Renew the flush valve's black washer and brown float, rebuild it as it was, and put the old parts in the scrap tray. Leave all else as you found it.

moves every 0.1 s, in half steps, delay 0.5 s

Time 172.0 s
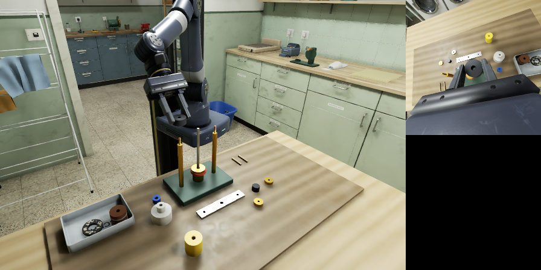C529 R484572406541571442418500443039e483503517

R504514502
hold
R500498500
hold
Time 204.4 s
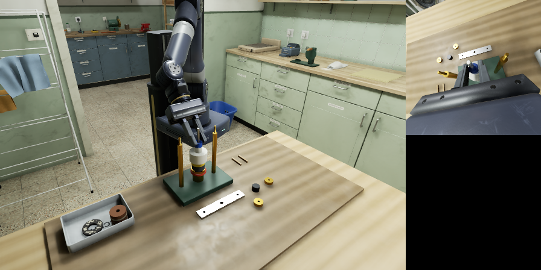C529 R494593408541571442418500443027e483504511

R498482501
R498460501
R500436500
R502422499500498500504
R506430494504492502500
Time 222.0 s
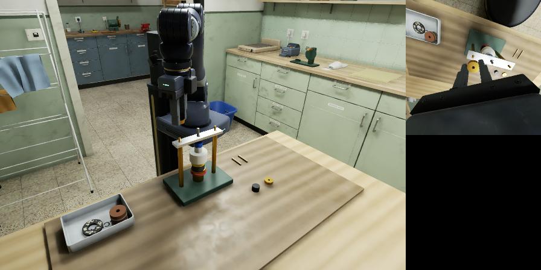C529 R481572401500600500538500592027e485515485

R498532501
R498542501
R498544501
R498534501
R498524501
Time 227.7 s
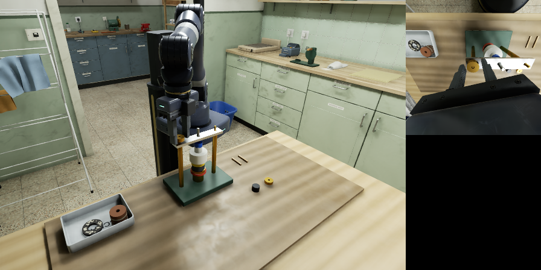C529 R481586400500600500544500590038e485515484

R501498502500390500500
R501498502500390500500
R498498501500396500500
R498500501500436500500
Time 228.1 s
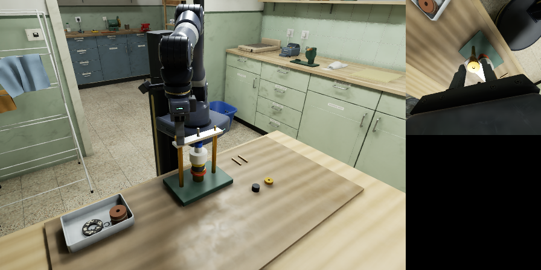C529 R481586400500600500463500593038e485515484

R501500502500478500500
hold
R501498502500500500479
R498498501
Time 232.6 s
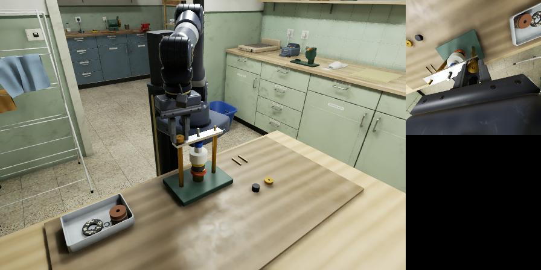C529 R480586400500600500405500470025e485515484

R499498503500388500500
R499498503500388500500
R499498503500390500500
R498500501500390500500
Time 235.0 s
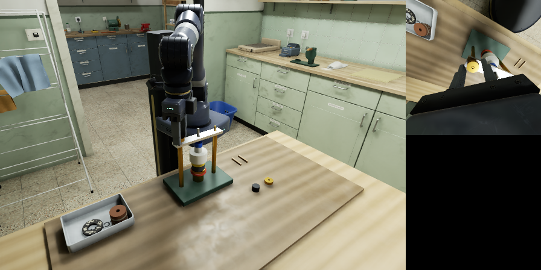C529 R481586401500600500503500600038e485515484

R499498503499398498500
R499498503499434498500
hold
hold
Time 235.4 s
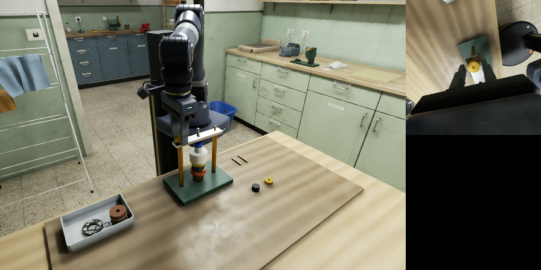C529 R481586401500600500428500570038e485516484

R500498500500500500479
hold
hold
hold
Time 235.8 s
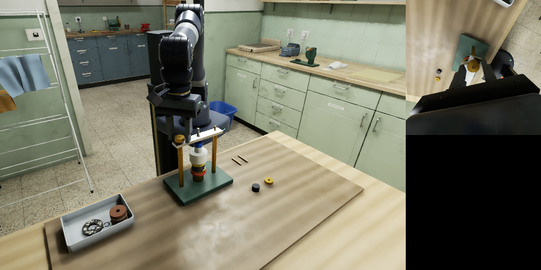C529 R481586401500600500404500528038e485515485

hold
hold
R501500502498546501500
R501500502498592501500
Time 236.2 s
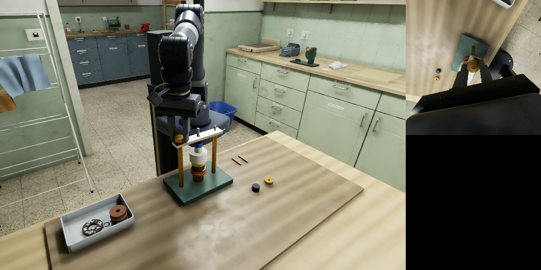C529 R480586401500600500404500527027e485515484

R501500502500608500500
R499500503500610500500
R499500503500610500500
R499500503500612500500
R499500503500608500500
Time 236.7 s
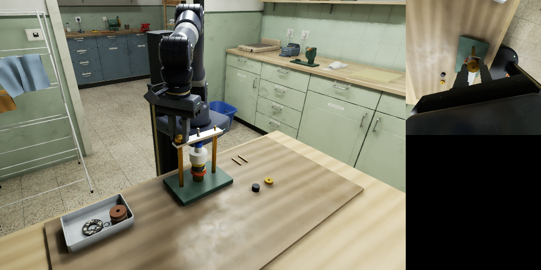C529 R480586401500600499418500558027e485515485

R499500503500608500500
R499500503500608500500
R500500504500610500500
R500500504500612500500
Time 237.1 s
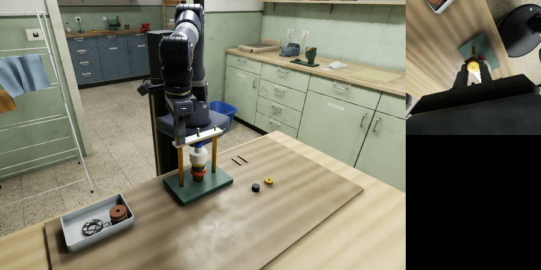C529 R481586401500600500488500599027e485515485

R500500504500610500500
R502500503500612500500
R502500503500610500500
R502500503500610500500
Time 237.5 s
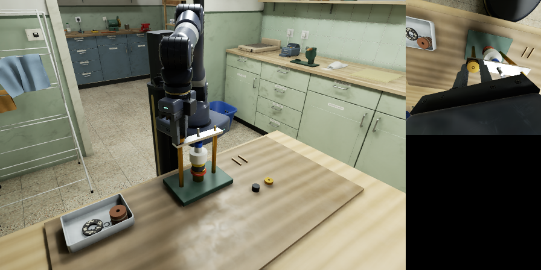C529 R480586401500600500564500577027e485515485

R502500503500608500500
R502500503500608500500
R502500503500610500500
R502500503500610500500
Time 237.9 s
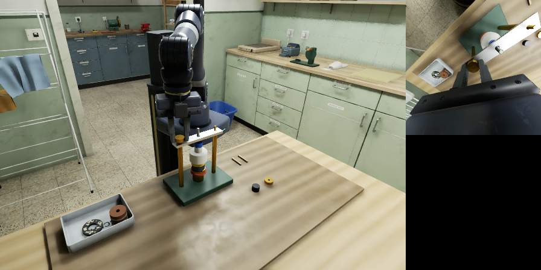C529 R480586400500600500600500504027e485515484

R502500503500610500500
R502500503500610500500
R504500502500610500500
R503500501500610500500
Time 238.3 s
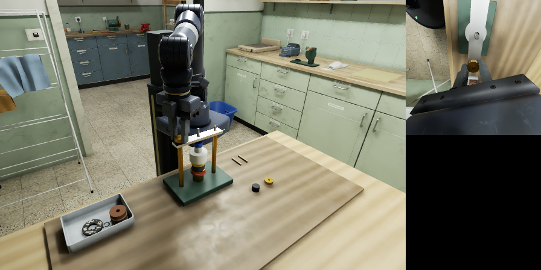C529 R480586401500600500571500430027e485515484

R503500501500610500500
R503500501500608500500
R503500501500610500500
R503500501500610500500
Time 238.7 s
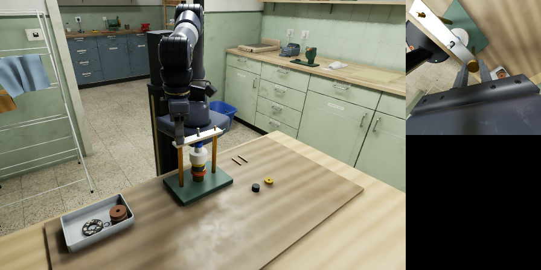C529 R480586401500600500496500400027e485515485

R503500501500604500500
R501500502500568500500
R501500502500522500511
R501500502500464500500
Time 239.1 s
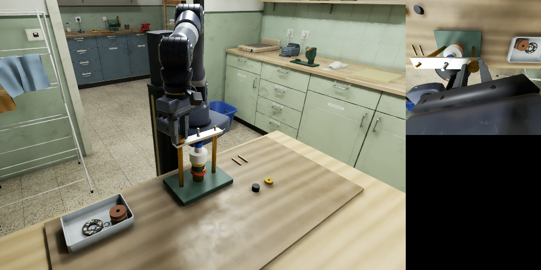C529 R480586401500600499424500435027e485515485

R501500502500414500500
R501500502500392500500
R501500502500390500500
R501500502500390500500
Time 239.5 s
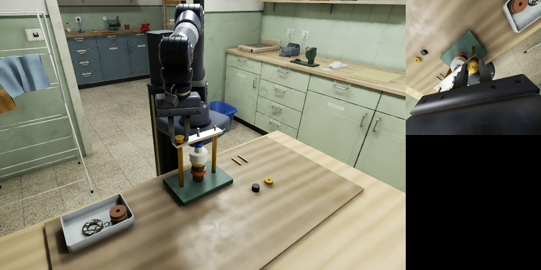C529 R480586401500600499402500480027e485515485

R501500502500390500500
R501498502500388500500
R501498502500390500500
R500498500500390500500
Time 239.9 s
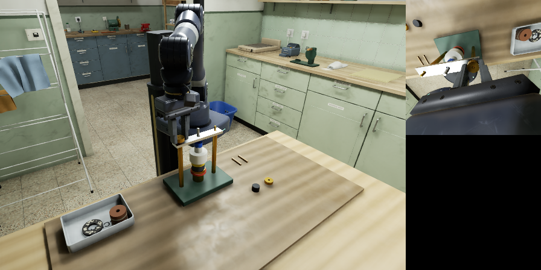C529 R480586401500600500440500420029e485515485

R498498501500390500500
R498500501500388500500
R499500503500388500500
R501498502500390500500
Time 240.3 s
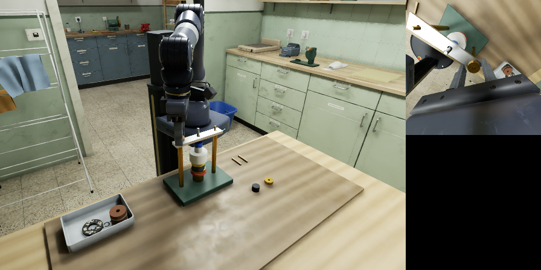C529 R481586401500600500519500402038e485515485

R501498502500390500500
R500498500500390500500
R498500501500390500500
R499500503500390500500
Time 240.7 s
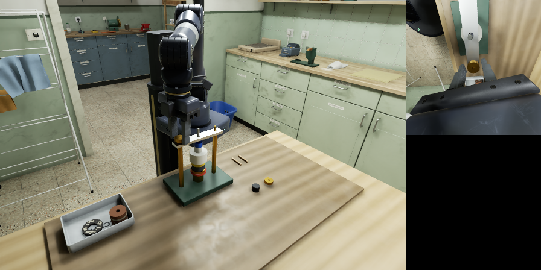C529 R481586401500600500586500448038e485515485

R501498502500388500500
R501498502500388500500
R500500500500392500500
R498500501500390500500
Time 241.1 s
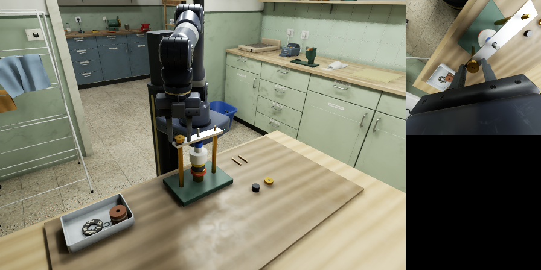C529 R481586401500600500596500528038e485515484

R498498501500390500500
R501498502500390500500
R501498502500388500500
R501498502500390500500
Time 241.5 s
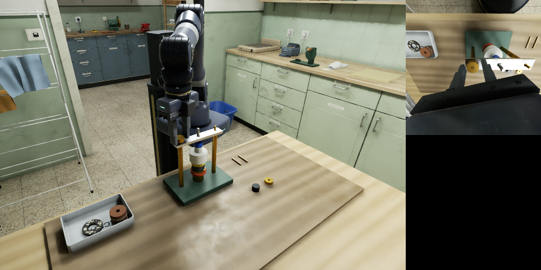C529 R481586401500600500544500590038e485515484

R498498501500390500500
R498500501499390498500
R499500503499398498500
R501498502500436500500
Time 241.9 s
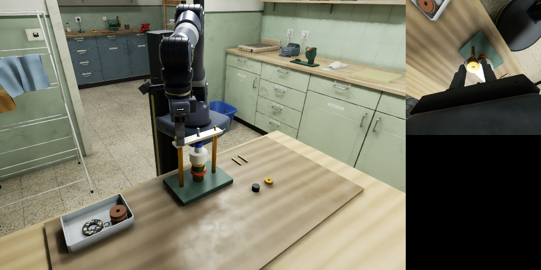C529 R481586401500600500463500593038e485515484

R501498502500478500500
R500500500500496500500
R500500500500500500479
R501500502
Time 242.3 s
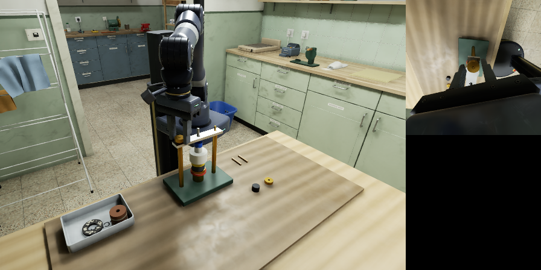C529 R480586401500600500407500537038e485515485

hold
R501498502
hold
hold
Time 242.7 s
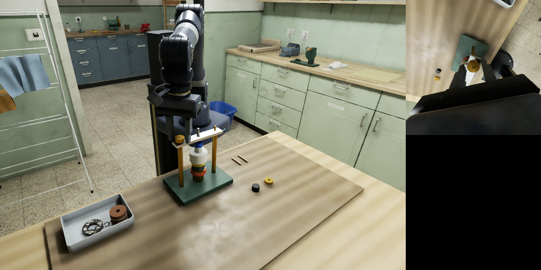C529 R481586401500600500404500527034e485515484

R501498502500546500500
R500498500500592500500
R500498500500608500500
R500498500498610501500
R498498501500610500500
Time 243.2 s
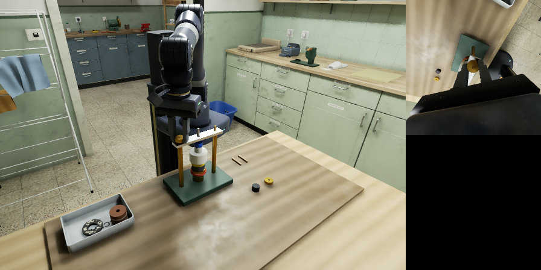C529 R480586401500600500404500528025e485515484

R498498501500610500500
R499498503500610500500
R499498503500610500500
R499498503500610500500
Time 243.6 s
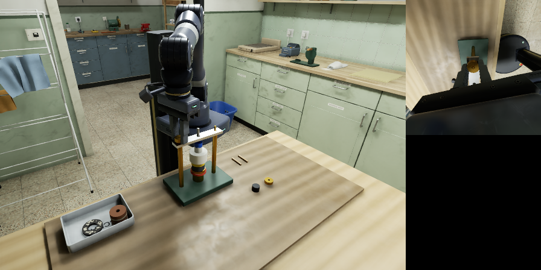C529 R481586401500600500440500580025e485515484

R499498503500610500500
R499498503500608500500
R500498504500608500500
R500498504500610500500
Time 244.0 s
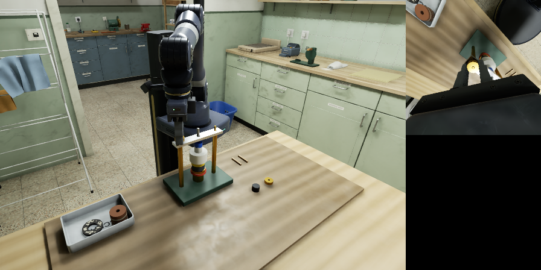C529 R481586401500600500518500598025e485515485

R500498504500612500500
R500498504500610500500
R500498504500608500500
R500498504500610500500
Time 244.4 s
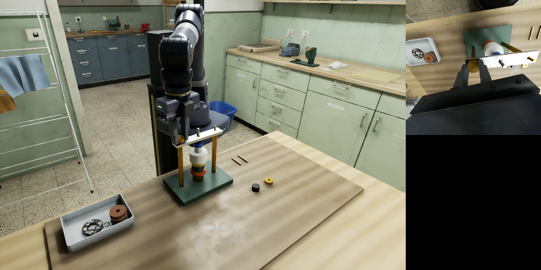C529 R481586400500600500584500554025e485515485

R501498506500610500500
R503498505500610500500
R503498505500612500500
R503498505500610500500
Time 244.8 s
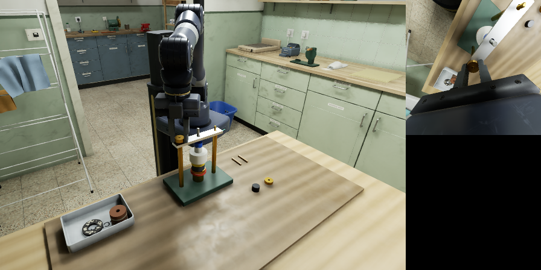C529 R480586400500600499597500474025e485515485

R502498503500608500500
R502498503500608500500
R504498502500610500500
R504498502500612500500
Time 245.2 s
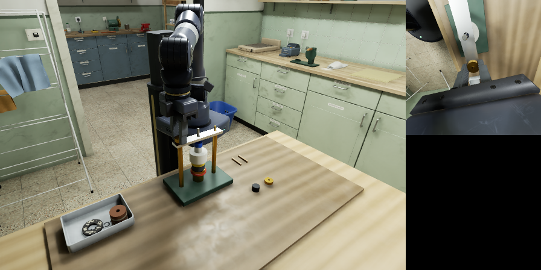C529 R480586400500600499545500411025e485515485

R504498502500610500500
R503498501500610500500
R503498501500602500500
R503498501500568500500
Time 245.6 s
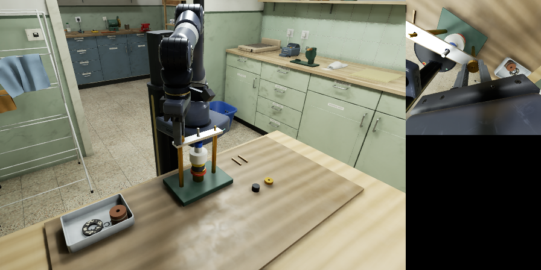C529 R480586401500600500466500406025e485515485

R503498501500522500513
R503498501500462500500
R501498502500414500500
R499500503500392500500
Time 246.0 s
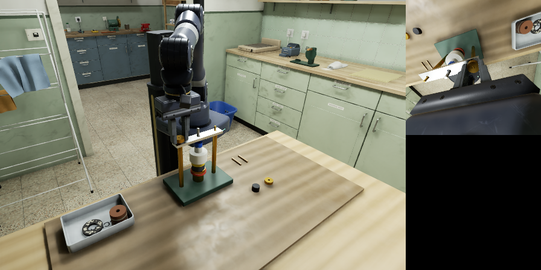C529 R480587401500600500408500461025e485515484

R499500503500388500500
R498498501500388500500
R498498501500388500500
R499500503500390500500
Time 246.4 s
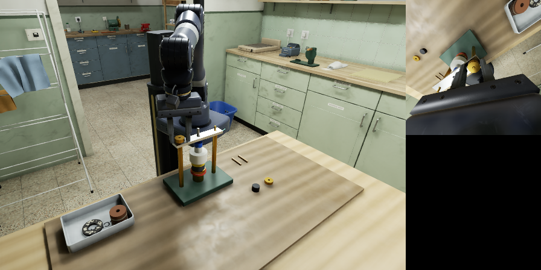C529 R481586401500600500408500460038e485515484

R501500502500390500500
R501498502500390500500
R500498500502390499500
R500500500502390499500
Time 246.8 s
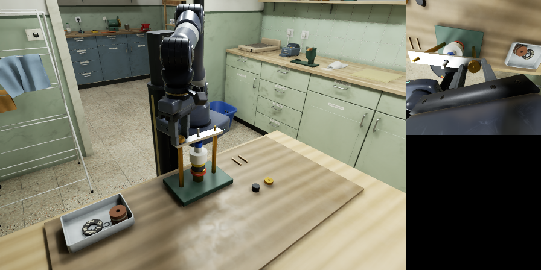C529 R481586401500600500468500405038e485515485

R500500500500388500500
R499498503500392500500
R499498503500392500500
R501498502500390500500
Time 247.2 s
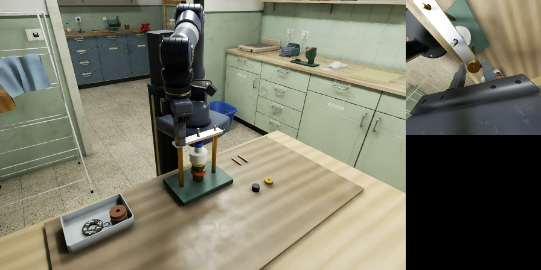C529 R481586401500600499548500412038e485515485

R501498502500390500500
R500500500500390500500
R498500501500388500500
R499498503500388500500
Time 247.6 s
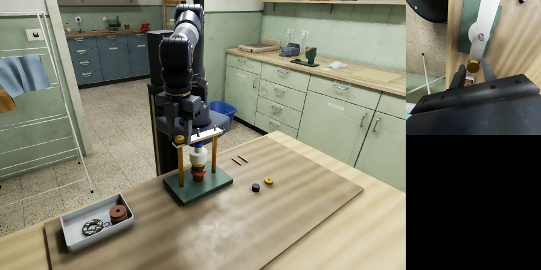C529 R481586401500600500597500477038e485515484

R499498503500390500500
R501500502500388500500
R500500500500392500500
R500498500500390500500
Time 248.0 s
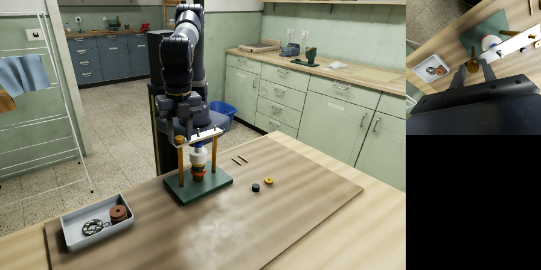C529 R481587401500600500583500556038e485515484

R501498502500388500500
R499500503500390500500
R499500503500390500500
R500498500500390500500
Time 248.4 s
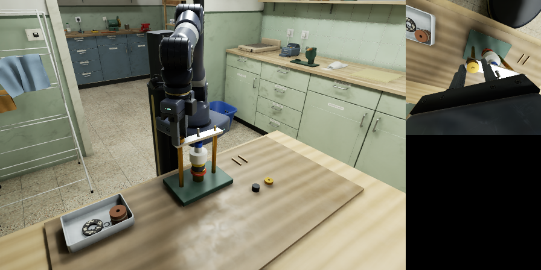C529 R481586401500600500514500599038e485515485

R500498500500398500500
R501500502500436500500
R499498503500478500500
hold
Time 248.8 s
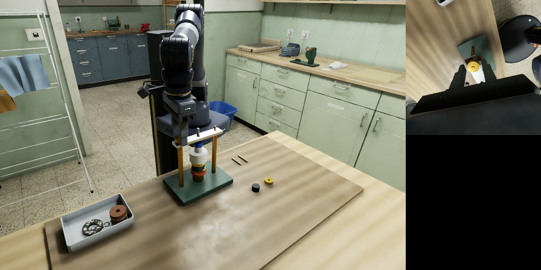C529 R481587401500600500436500577038e485515485

R498498501500500500479
R500500500
hold
hold
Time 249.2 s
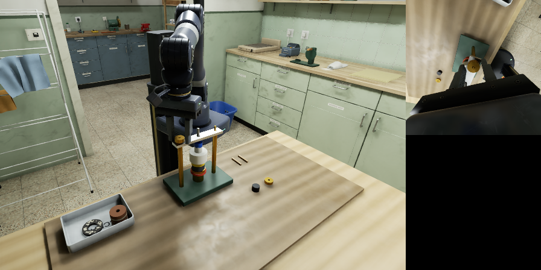C529 R481587401500600500404500528038e485515485

hold
hold
R501500502500542500500
R501500502500584500500
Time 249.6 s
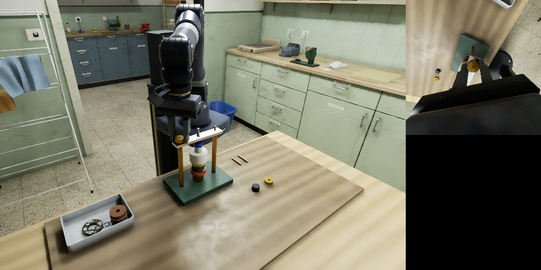C529 R480586401500600500404500527027e485515484

R501500502500600500500
R501500502500600500500
R499500503498600501500
R499500503498600501500
R499500503500602500500
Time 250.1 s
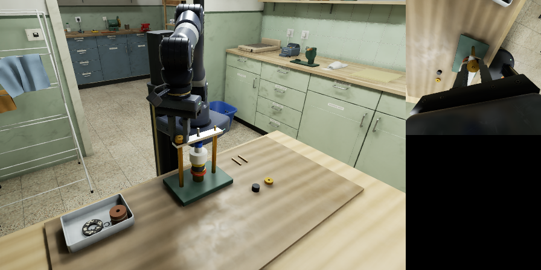C529 R481586401500600500412500547027e485515484

R499500503500600500500
R499500503500600500500
R499500503500598500500
R499500503500600500500
